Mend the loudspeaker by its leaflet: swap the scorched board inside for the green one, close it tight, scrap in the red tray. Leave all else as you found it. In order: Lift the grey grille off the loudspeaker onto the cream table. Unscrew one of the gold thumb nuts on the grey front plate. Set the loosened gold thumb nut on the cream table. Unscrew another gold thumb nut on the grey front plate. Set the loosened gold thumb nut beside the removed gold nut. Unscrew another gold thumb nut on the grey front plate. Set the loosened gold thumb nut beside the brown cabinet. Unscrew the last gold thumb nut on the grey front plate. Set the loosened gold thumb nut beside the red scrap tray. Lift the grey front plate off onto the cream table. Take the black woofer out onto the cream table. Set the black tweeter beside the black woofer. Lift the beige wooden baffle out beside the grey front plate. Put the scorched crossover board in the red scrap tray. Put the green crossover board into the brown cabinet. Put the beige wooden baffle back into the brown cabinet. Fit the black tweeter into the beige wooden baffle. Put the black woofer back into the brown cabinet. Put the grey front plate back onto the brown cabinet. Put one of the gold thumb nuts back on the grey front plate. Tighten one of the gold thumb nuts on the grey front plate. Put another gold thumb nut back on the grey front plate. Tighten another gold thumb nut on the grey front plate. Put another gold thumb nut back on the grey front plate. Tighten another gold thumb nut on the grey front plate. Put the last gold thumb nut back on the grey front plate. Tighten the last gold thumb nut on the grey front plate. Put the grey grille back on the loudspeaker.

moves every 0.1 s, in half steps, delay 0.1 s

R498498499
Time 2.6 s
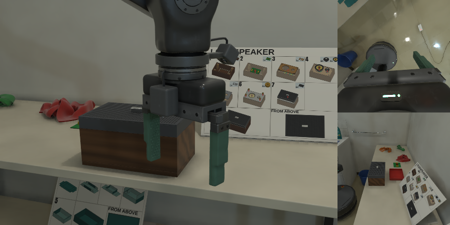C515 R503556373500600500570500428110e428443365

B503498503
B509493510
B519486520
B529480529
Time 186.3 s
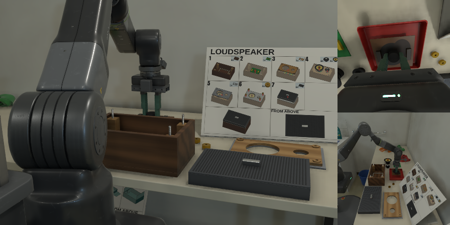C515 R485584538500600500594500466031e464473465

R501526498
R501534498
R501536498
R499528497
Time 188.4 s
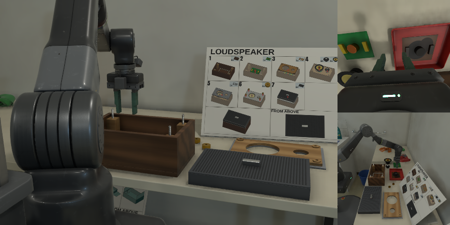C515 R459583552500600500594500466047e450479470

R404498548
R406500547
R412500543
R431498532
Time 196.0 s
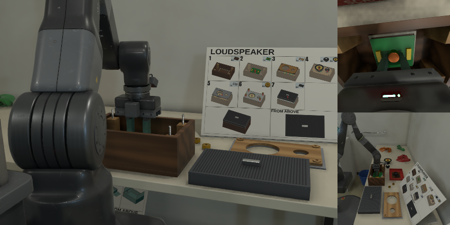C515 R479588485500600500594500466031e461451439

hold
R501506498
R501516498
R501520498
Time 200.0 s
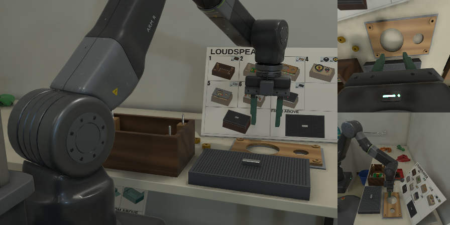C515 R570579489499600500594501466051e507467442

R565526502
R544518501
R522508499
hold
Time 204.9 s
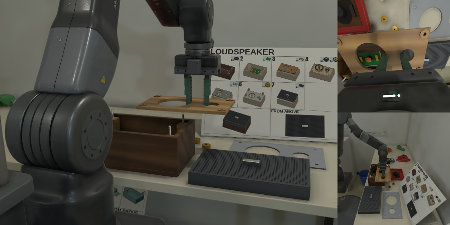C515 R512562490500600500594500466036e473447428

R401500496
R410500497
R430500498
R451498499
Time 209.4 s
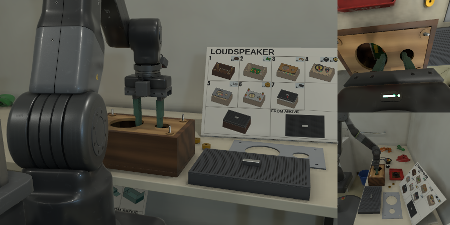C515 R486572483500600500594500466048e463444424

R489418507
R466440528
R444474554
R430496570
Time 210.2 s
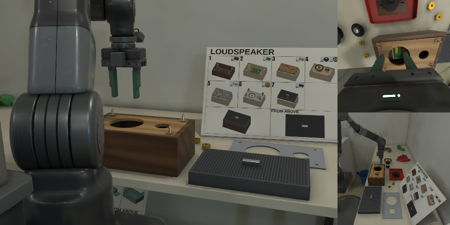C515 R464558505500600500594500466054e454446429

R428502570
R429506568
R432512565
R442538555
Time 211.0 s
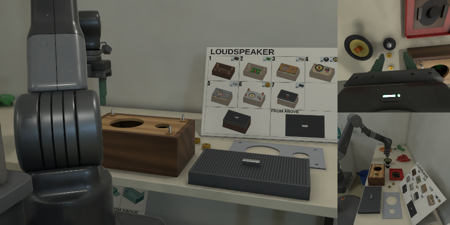C515 R441573527500600500594500466054e442462453

R490542509
R495520502
hold
hold
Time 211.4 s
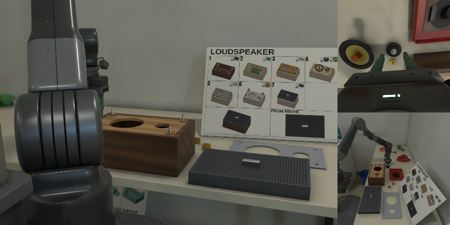C515 R439581529500600500594500466054e440465456

hold
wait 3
R503496499
hold
hold
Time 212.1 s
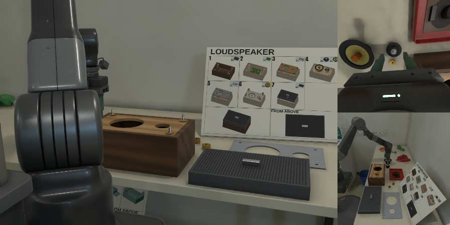C515 R439581529500600500594500466054e440465456

hold
R501514496
R501530496
R501538496
R501534498
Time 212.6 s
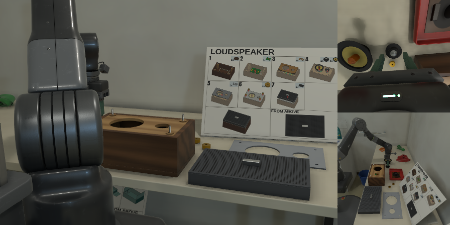C515 R439588529500600500594500466054e440468458

R501528498
R501520496
R501508496
hold
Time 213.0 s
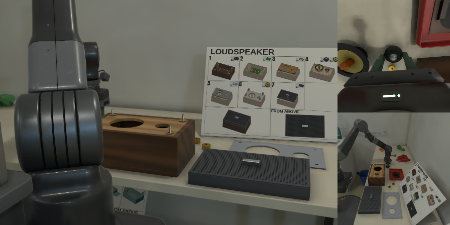C515 R439591529500600500594500466054e439470460

hold
R501498498500500500460
R501498498500500500460
R501498498500500500460
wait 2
R503498499500500500465
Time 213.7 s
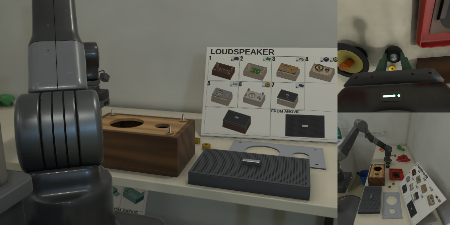C515 R439591529500600500594500466034e439470460

hold
hold
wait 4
R501478498
R501454496
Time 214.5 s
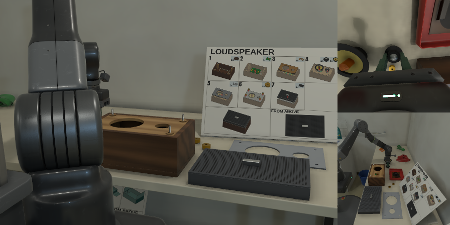C515 R439589529500600500594500466034e440469460

R508426490
R517410483
R525400477
R531400473
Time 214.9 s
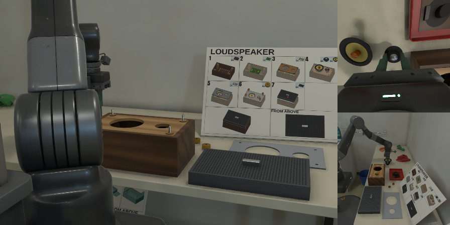C515 R443570525500600500594500466034e443460450

R538408465
R547422458
R563452444
R573482433
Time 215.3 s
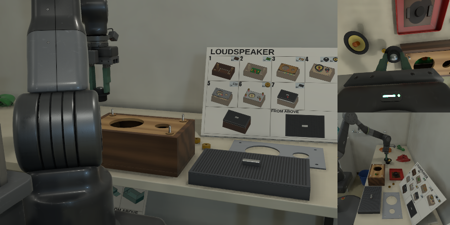C515 R452557517500600500594500466034e449451437

R580496427
R580498427
R580498427
R580498427
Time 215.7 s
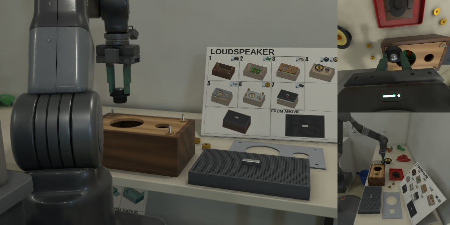C515 R469557502500600500594500466034e456445427

R580498427
R579498429
R576502432
R570504436
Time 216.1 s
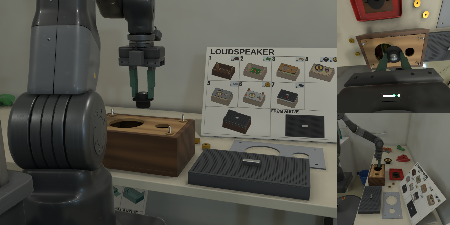C515 R488557485499600500594501466034e462442417

R556506450
R538504465
R519502483
hold
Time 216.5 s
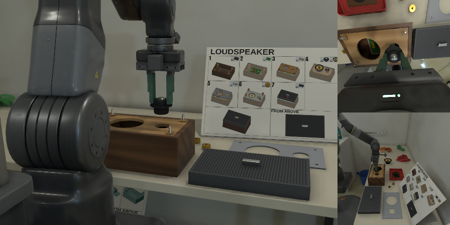C515 R495558479500600500594500466034e464441414

hold
hold
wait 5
R498518499
R498536499
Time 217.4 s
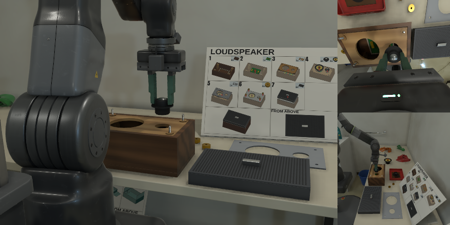C515 R495559479500600500594500466034e465441415

R499540497
R501534498
R501528498
R499524497
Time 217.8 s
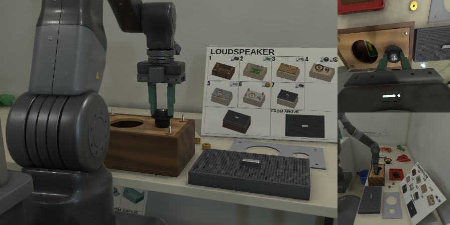C515 R495567479500600500594500466034e466443421

R499522497
R498518499
R501510498
R501502498
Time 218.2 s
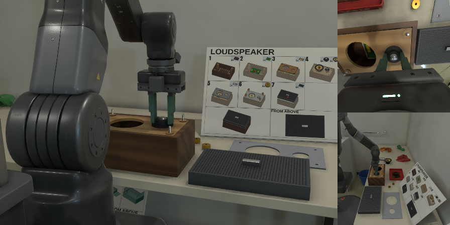C515 R494571479500600500594500466034e466444424

hold
hold
R499502497500500500517
hold
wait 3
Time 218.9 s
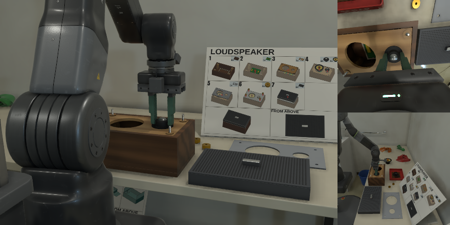C515 R494572479500600500594500466052e466444424

hold
R500498500
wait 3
R501476498500500500490
R496452501
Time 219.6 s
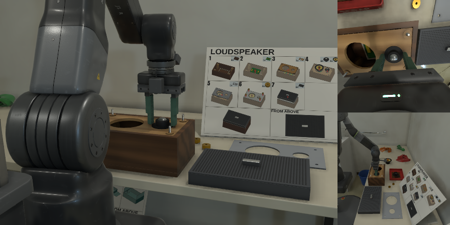C515 R495570479500600500594500466051e466444423

R473446516
R449456535
R429478551
R416494557
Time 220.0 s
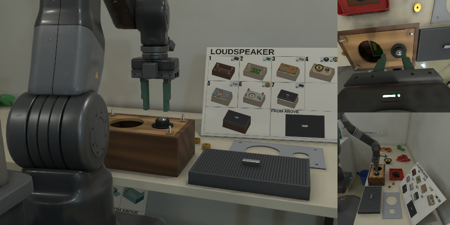C515 R487561485500600500594500466041e462442420

R412504562
R412504562
R412504562
R412502562
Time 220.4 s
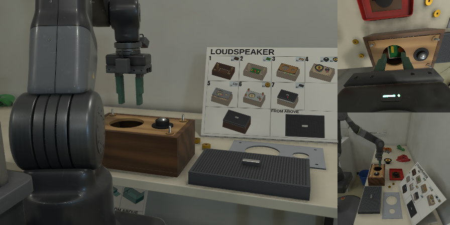C515 R466562500501600500594499466041e455446428

R412504560
R412504560
R412506560
R412508560
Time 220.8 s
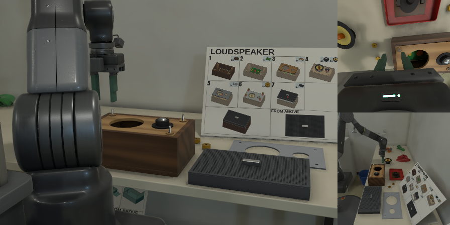C515 R450563511501600499594499466041e447451437

R414516561
R417522559
R418528557
R418528557
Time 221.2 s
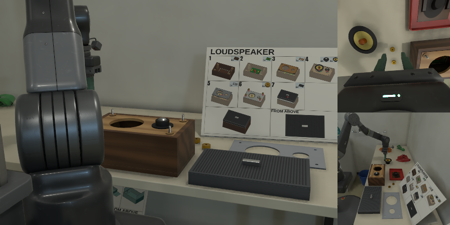C515 R429568526501600499594499466041e437460448

R418526556
R427524550
R441518538
R461512526
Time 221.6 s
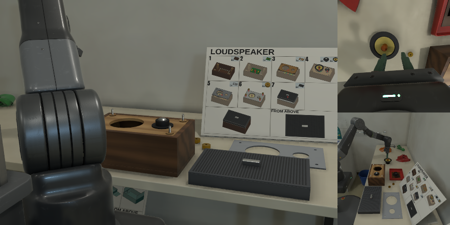C515 R414573536501600499594499466041e428470457

R481504512
hold
hold
hold
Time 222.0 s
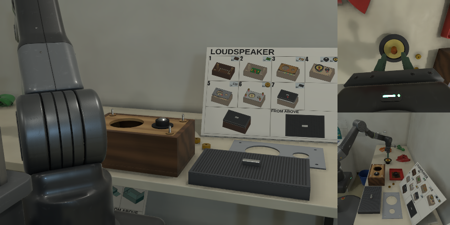C515 R410574539500600500594500466041e427472459

hold
R501498498
hold
hold
R503496497
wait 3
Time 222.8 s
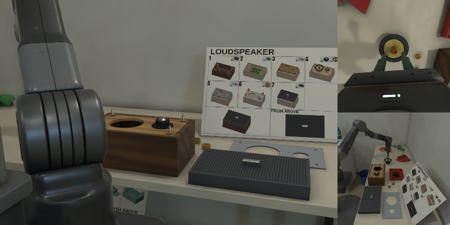C515 R411574539500600500594500466041e427472459

R501516498
R501534496
R501542496
R501538498
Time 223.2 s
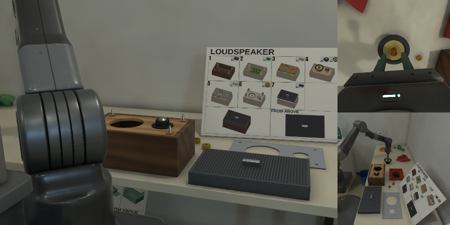C515 R411581539500600500594500466041e426474460

R503530499
R503522499
R501510498
hold
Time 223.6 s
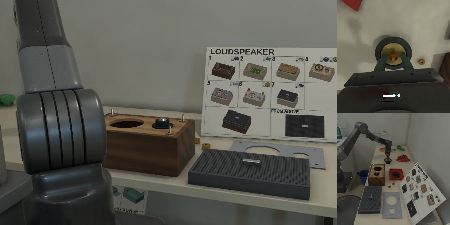C515 R411585539500600500594500466041e426477462

hold
R501498496502500501460
hold
hold
hold
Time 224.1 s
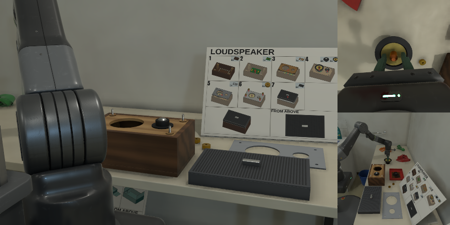C515 R411585539500600500594500466041e426476462

hold
hold
hold
hold
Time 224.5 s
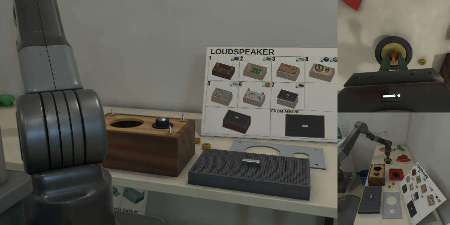C515 R411585539500600500594500466021e426476462

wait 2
R503478497
R506458494
R524436481
R541428464
R555424454
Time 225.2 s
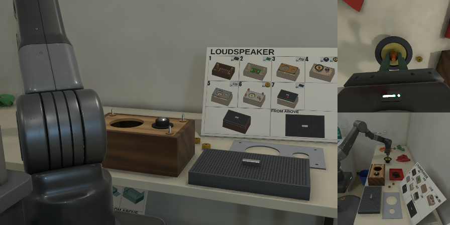C515 R414577536500600500594500466021e430469456

R559428449
R560432447
R560432447
R561432448
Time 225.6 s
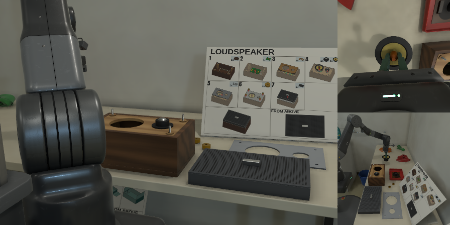C515 R428561524500600501594500466021e438456444

R564436447
R566450441
R572468437
R577482434
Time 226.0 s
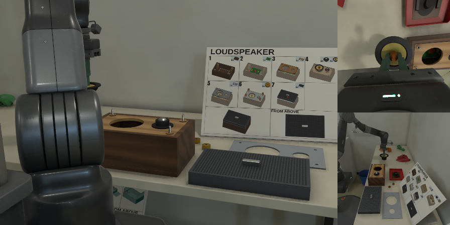C515 R442551512500600501594501466021e446448431

R578492432
R578496432
R578496432
R574498435
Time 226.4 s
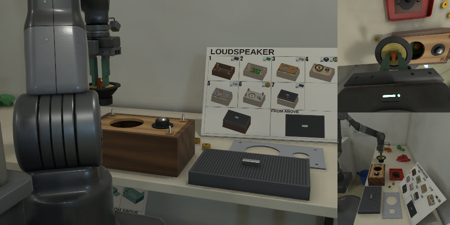C515 R459551498500600501594501466021e453442420

R568502442
R552502455
R535500468
R517500483
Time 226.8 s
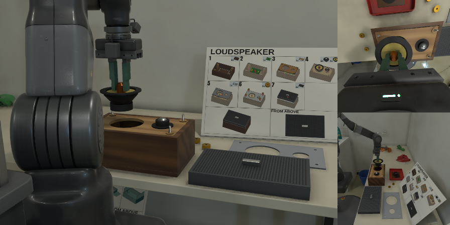C515 R470552488500600501594501466021e457440413

hold
hold
hold
hold
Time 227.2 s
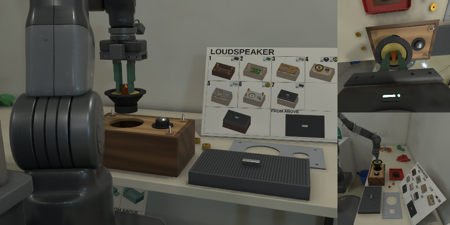C515 R471552488500600500594500466021e457440413

hold
R501514498
R501534498
R501550498
R499556497
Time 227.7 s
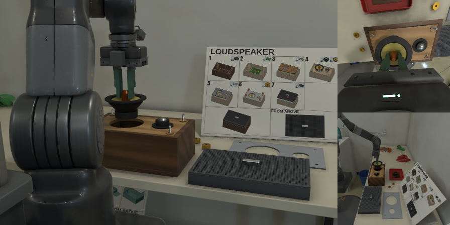C515 R471559488500600500594500466021e457442417

R499550497
R501536498
R501524496
R501518498
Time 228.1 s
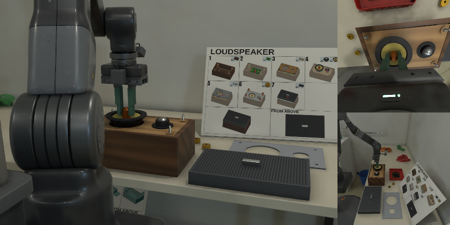C515 R471569488500600500594500466021e457444424

R499516497
R499516497
hold
R501500498
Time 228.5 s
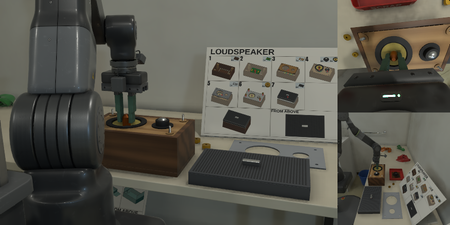C515 R471572488500600500594500466021e457445427

hold
hold
R501500498500500500517
hold
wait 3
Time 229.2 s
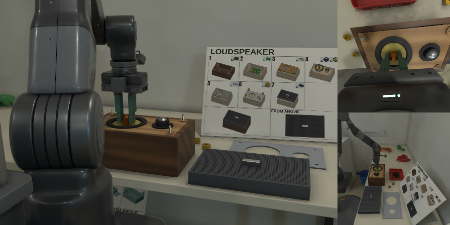C515 R471572488500600500594500466038e457445427

hold
hold
R501500498
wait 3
R501476498
R503452499500500500519
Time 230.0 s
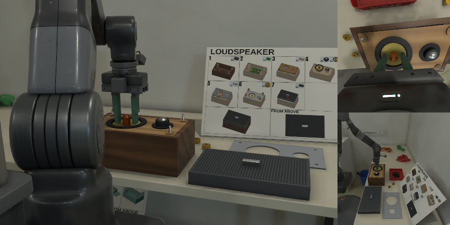C515 R471569488500600500594500466038e457445426

R515434499
R535432504
R567456509
R590488516
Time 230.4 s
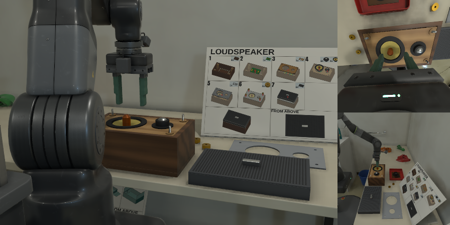C515 R478559489500600501594500466057e460442419

R602504518
R605506517
R605504515
R603504514
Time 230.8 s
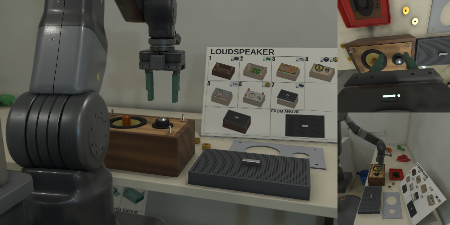C515 R501560493499600500594501466057e468445426

R603504516
R603508516
R598522516
R591538514
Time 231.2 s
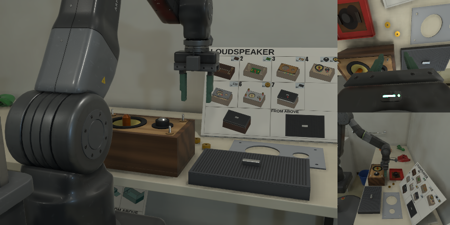C515 R523562496499600500594501466057e479451434

R583554511
R575566510
R569568510
R562564510
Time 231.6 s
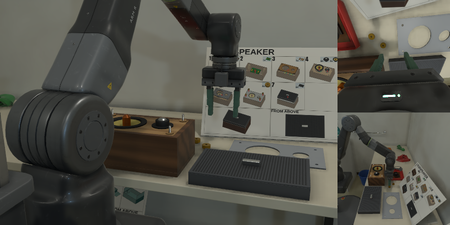C515 R539576499499600500594501466057e491460444

R549550507
R533534503
R516514502
hold
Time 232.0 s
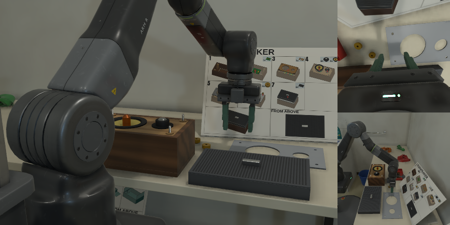C515 R547584500499600500594500466057e497467449

hold
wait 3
R496498499
R496498501
hold
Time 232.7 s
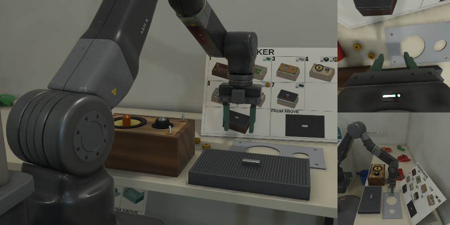C515 R547584500500600500594500466057e497467449

hold
hold
R499520497
R499540496
R499552496
